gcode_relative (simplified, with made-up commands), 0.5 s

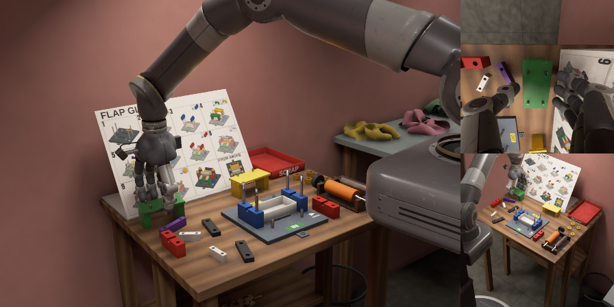R 745 172 65, 3 0 -100, 99 -15 3, 67, tips 0 -46 176, 30 45 178, 0 44 178, -30 44 178. Base. Camera -238 735 547, 74 -60 -32, -64 -77 -4

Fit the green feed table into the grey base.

G91 G1 X0.1 Y0.0 Z-6.8 A0.0 B0.0 C0.0 S65.3
M100 (thumb) 0.0 2.1 0.0
M100 (index) 0.0 -1.4 0.8
M100 (middle) 0.0 -2.2 0.0
M100 (ring) 0.0 -2.5 0.4
